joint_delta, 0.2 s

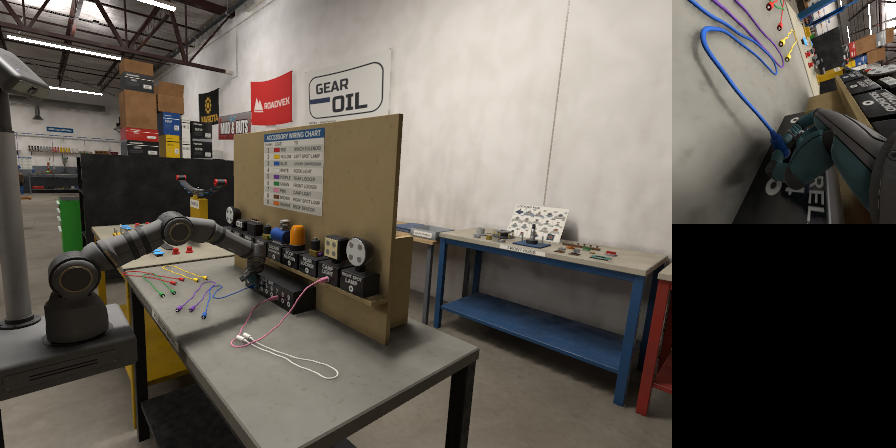R joints 0 61 8 59 49 47 -124, 648 167 909, 38 9 -92, 0 99 10, 6, tips 18 27 90, 15 53 93, 5 38 53. Torso joints 578. Base. Camera 10 -1085 1383, 63 76 -15, 77 -64 4

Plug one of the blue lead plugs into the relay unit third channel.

R502499499502500500499506t499494500i499505499m500500502 B500500500
